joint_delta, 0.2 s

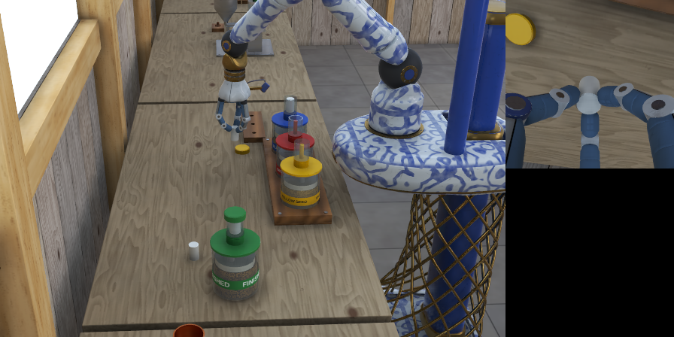R joints -13 39 -36 108 32 43 -113, 495 -120 921, 1 0 -100, 31 95 0, 18, tips 0 -19 145, 15 8 145, -13 8 145. Torso joints 577. Base. Camera 525 1693 1749, -4 -88 -47, -100 4 0

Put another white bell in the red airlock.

R429398443563434533547485t500514493i484491491m514492492 B500500500
